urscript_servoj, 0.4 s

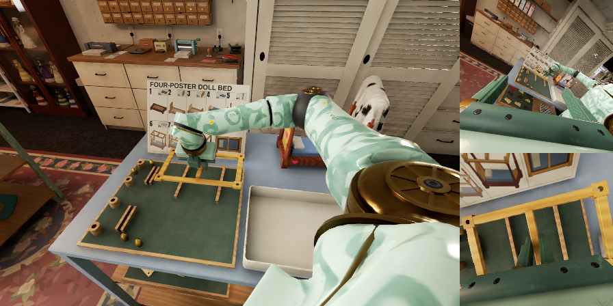R joints 86 56 -90 104 -152 105 73, 514 -351 95, 21 -28 -94, -82 -57 -1, 13. L joints -3 52 56 111 -80 104 -55, 353 405 368, 49 -86 -14, -78 -51 36, 110. Torso joints 319. Base. Head -48 40. Camera 131 -63 545, 51 -57 -64, -74 -67 0
servoj([1.4977, 0.9856, -1.5790, 1.8195, -2.6530, 1.8239, 1.2806]) # right
rq_move(224) # right
servoj([-0.0560, 0.9008, 0.9692, 1.9424, -1.4048, 1.8122, -0.9535]) # left
rq_move(0) # left
set_torso([0.319])
set_base([0.000, 0.000, 0.0000])
set_head([-0.8376, 0.6966])

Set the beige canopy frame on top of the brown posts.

servoj([1.6607, 1.2000, -1.5582, 2.0634, -2.6120, 2.0005, 1.1557]) # right
rq_move(255) # right
